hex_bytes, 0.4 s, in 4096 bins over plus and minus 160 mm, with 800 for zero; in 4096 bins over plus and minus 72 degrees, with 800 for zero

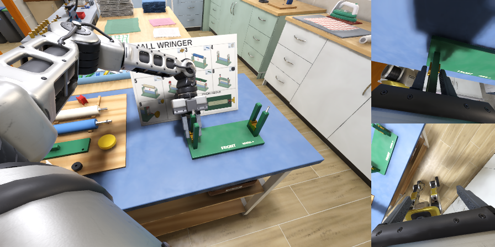R 279 150 49, 0 100 0, 85 0 -53, 110. L 26 424 349, 15 77 -62, 97 0 23, 31. Base. Head 32 47. Camera 1345, 0 73 68, 100 0 0

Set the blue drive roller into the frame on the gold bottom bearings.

8008008008008008000005A47F45177F880A7E9B12800800800800800
